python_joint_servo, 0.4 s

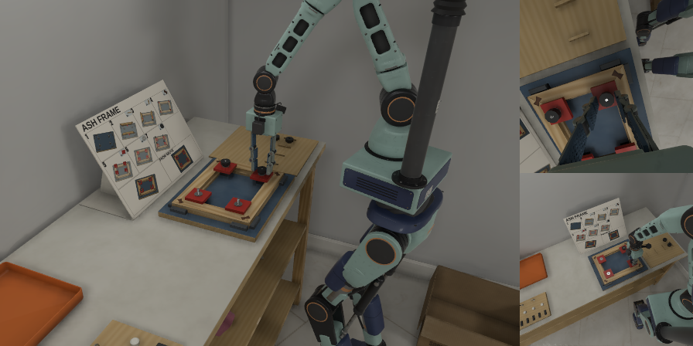R joints -27 23 1 127 -1 30 -74, 363 176 72, 0 0 -100, -98 -22 0, 38. Torso joints 402. Base. Camera -371 1191 772, 51 -70 -50, -80 -61 4
arm.servo_j([-0.473, 0.397, 0.016, 2.219, -0.011, 0.524, -1.294])
arm.gripper.move(0.038)
torso.move(0.402)
base.move(0.000, 0.000, 0.000)

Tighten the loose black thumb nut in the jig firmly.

arm.servo_j([-0.256, 0.409, 0.260, 2.217, -0.200, 0.536, -2.079])
